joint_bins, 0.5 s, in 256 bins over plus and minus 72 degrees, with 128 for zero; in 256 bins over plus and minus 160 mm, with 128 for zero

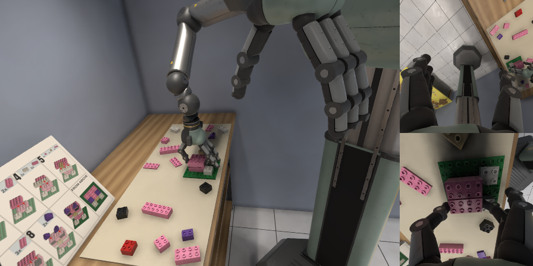R joints 37 82 -83 116 -50 -25 -13, 285 -413 56, 0 0 -100, -62 78 0, 56, tips 0 -39 144, 23 79 145, 0 35 146, -23 84 143. L joints 132 19 -110 114 -69 34 -86, 440 51 453, 0 0 -100, 0 -100 0, 126, tips 0 76 145, 23 -74 147, 0 -74 147, -23 -74 147. Torso joints 886. Base. Camera 673 204 555, -50 -73 -46, -79 60 -11

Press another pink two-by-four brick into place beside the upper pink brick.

126 125 127 124 131 128 126 84 128 128 128 128 128 128 128 128 128 128 128 128 128 127 128 127 128 128 127 255 128 128 128 128 128 128 128 128 128 128 128 128 128 128 128 128
